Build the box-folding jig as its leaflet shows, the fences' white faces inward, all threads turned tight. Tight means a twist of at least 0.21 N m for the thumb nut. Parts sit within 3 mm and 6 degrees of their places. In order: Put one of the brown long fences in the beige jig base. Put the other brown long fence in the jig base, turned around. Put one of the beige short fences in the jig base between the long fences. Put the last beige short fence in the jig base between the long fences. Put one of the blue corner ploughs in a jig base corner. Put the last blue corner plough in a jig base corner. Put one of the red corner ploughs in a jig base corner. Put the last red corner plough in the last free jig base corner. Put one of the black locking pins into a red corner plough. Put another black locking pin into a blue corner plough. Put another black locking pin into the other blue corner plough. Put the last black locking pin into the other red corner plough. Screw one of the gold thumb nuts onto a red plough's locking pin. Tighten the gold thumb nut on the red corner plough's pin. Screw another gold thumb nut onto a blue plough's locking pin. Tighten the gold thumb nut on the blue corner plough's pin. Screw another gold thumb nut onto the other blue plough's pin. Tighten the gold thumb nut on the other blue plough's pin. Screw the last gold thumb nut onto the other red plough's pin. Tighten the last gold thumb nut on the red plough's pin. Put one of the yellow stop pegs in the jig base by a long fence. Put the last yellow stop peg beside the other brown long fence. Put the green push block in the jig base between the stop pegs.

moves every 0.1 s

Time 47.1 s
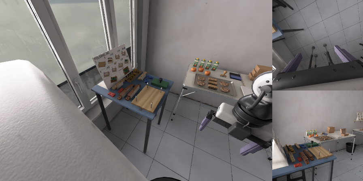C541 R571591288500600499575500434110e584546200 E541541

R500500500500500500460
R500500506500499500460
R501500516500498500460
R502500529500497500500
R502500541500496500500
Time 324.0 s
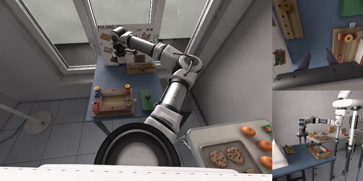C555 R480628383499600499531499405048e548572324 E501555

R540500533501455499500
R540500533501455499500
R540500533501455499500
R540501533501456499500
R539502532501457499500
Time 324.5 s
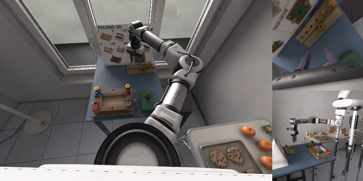C555 R502628400500600498591499459048e548572324 E501555

R536511530502460499500
R530521525502466499500
R518526516501478499500
R507524507
R500518502500497500500
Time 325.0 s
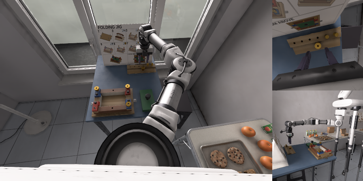C555 R516638411501600499600499508048e545577326 E501555

R499510500
R499504500
R500501500
hold
hold
R501511499501501500500
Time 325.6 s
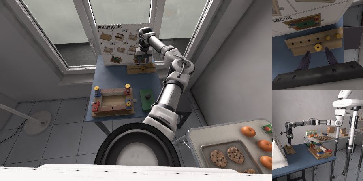C555 R515640411501600499600499509048e545578326 E501555

R501521499
R501525499500501500500
R500522500
R500516499
R500509500
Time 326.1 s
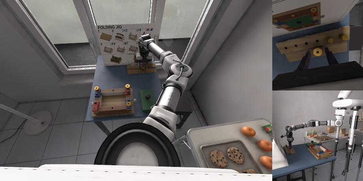C555 R516651410501600499600499508048e545583326 E501555

R500504500
hold
R500500500
hold
R500500500500500500467
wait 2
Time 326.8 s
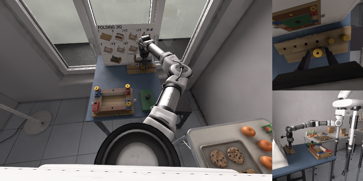C555 R516653410501600499600499508044e545584326 E501555

hold
hold
hold
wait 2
R500488500
R500474500
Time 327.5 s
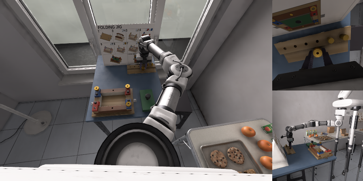C555 R516651410501600499600499508029e545583326 E501555

R500459500
R498451497500499500500
R489455484500493500500
R477465470500487500500e517486489
R468481460499482500500
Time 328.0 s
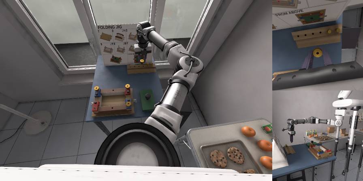C555 R511628404501600500598499518029e550572323 E501555

R463494454499479500500
R462501452499478500500
R461501451499478500500
R461501451499478500500
R461501451499478500500
